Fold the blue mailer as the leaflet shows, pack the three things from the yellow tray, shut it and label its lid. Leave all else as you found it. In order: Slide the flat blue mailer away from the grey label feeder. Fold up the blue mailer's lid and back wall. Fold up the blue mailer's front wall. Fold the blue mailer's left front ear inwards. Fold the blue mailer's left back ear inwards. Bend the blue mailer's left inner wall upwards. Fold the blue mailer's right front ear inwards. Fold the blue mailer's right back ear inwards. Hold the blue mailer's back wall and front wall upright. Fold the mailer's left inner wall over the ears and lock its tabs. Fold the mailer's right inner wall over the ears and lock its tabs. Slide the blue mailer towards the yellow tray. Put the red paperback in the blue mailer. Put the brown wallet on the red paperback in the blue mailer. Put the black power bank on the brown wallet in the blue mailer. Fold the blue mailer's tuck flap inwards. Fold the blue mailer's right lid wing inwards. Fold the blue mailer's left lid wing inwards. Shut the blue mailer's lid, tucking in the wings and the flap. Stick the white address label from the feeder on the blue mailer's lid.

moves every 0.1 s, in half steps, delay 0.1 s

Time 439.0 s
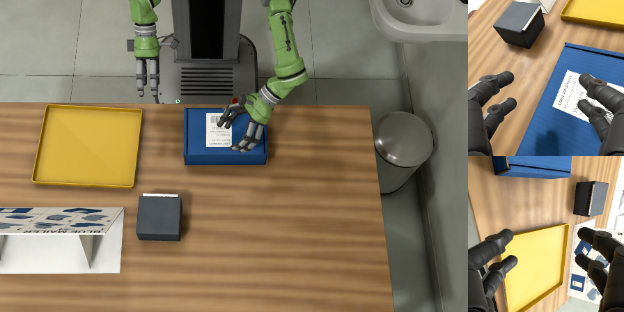C566 R453850458502577436502436423075t519454647i518545647m482545647r482455647e443832569 L512859423439566456461522589076t518546647i518454647m482455647r482550647e545826527

L590462553
L592464551
L592466551
L590466551
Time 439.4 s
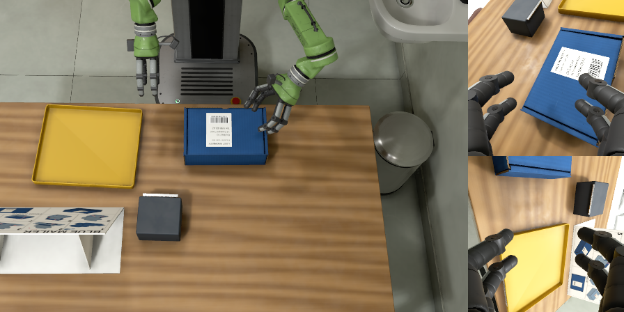C566 R453850458502577436502436423075t519454647i518545647m482545647r482455647e443832569 L534850435439566456461523589076t518546647i518454647m482455647r482546647e550824534

L584466550
L553478532
L519492512
hold
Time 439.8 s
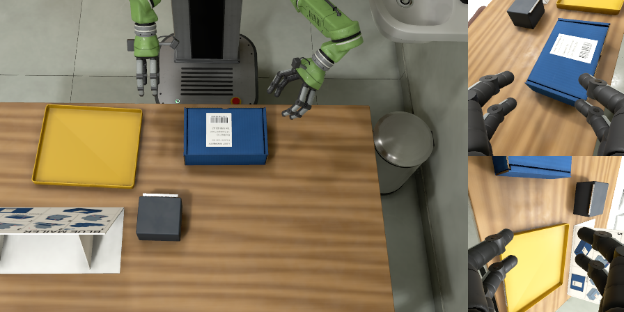C566 R453850458502577436502436424075t519454647i518545647m482545647r482455647e443832569 L548845443439566456461523589076t518546647i518454647m482455647r482546647e555822538

hold
hold
L501498504
hold
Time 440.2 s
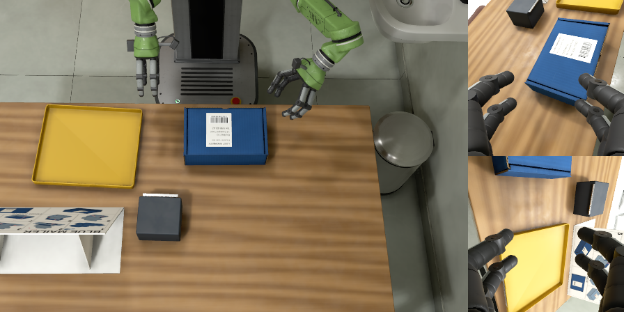C566 R453850458502577436502436423075t519454647i518545647m482545647r482455647e443832568 L548845443439566457461522590076t518546647i518454647m482455647r482546647e555821538

hold
hold
hold
hold
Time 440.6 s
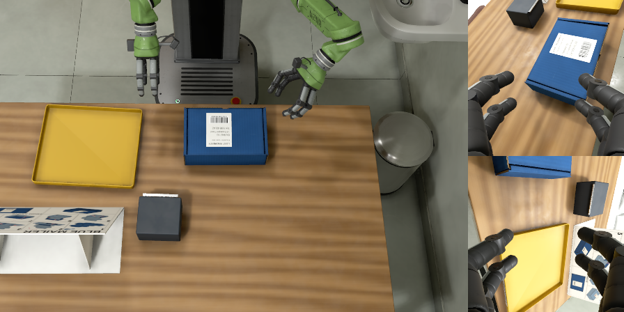C566 R453850458502577436502436423075t519454647i518545647m482545647r482455647e443832569 L548845443439566457461522589076t518546647i518454647m482455647r482546647e555821538

hold
hold
hold
hold
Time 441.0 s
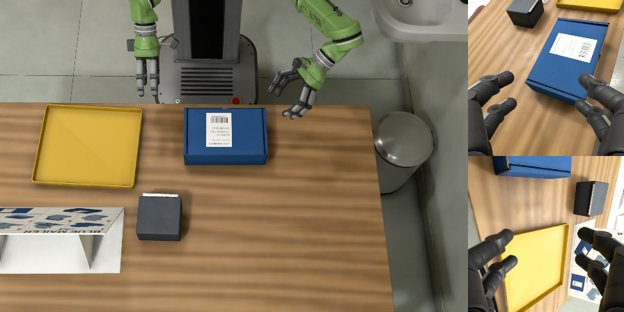C566 R453850458502577436502436423075t519454647i518545647m482545647r482455647e443832569 L548845443439566457461522590076t518546647i518454647m482455647r482546647e555821538

done
